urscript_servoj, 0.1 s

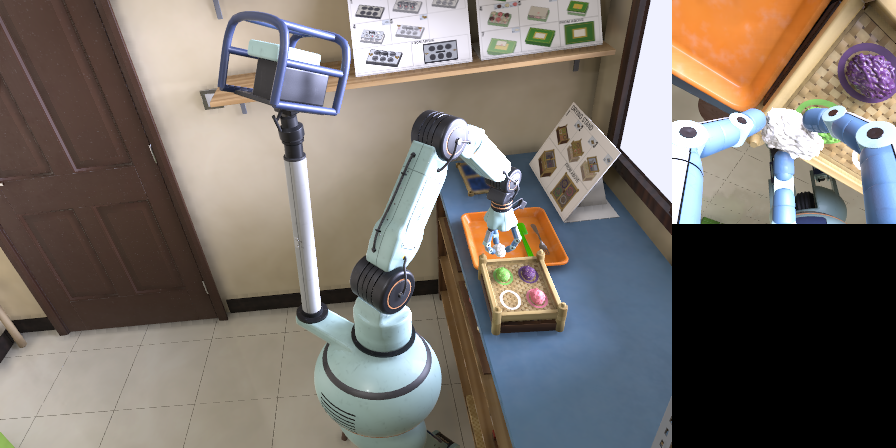R joints 9 25 108 2 40 126, 459 -69 137, 1 1 -100, -72 -70 -1, 35, tips 0 -25 146, 22 13 146, -23 13 146. Torso joints 296. Base. Camera -710 -619 1181, 55 60 -58, 66 -74 -14
servoj([0.1492, 0.4292, 1.8900, 0.0380, 0.6999, 2.1924])
rq_move(192)
set_thumb([0.000, -0.025, 0.146])
set_index([0.022, 0.013, 0.146])
set_middle([-0.023, 0.013, 0.146])
set_torso([0.296])
set_base([0.000, 0.000, 0.0000])

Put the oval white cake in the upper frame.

servoj([0.2383, 0.3669, 2.0123, 0.0480, 0.6431, 2.0773])
rq_move(218)
set_thumb([0.000, -0.023, 0.145])
set_index([0.018, 0.011, 0.145])
set_middle([-0.020, 0.011, 0.145])
